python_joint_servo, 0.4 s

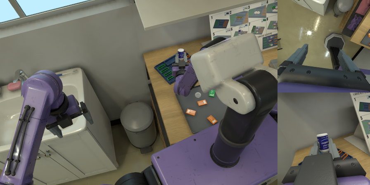R joints 108 -12 8 90 -111 -92 -167, 656 -223 928, 89 -45 -3, -45 -89 0, 31. L joints 159 80 60 120 9 -158 -67, 340 341 1205, 0 0 -100, 0 -100 0, 94. Torso joints 768. Base. Camera -71 197 1827, 56 -12 -82, -39 -91 -14
right.servo_j([1.885, -0.210, 0.140, 1.565, -1.930, -1.610, -2.921])
right.gripper.move(0.031)
left.servo_j([2.767, 1.391, 1.049, 2.092, 0.159, -2.761, -1.165])
left.gripper.move(0.094)
torso.move(0.768)
base.move(0.000, 0.000, 0.000)

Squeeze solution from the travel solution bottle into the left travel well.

right.gripper.move(0.001)
